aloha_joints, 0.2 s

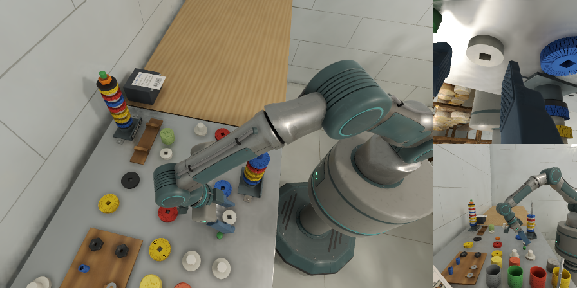R joints -41 53 73 3 89 -165, 426 359 37, -48 -33 -81, 44 -89 10, 56. Torso joints 89. Camera 384 591 714, 21 -51 -83, -90 -44 4
[-0.709, 0.924, 1.272, 0.060, 1.562, -2.880, 0.62, 0.089]

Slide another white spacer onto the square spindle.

[-0.716, 0.929, 1.307, 0.064, 1.522, -2.877, 0.62, 0.089]
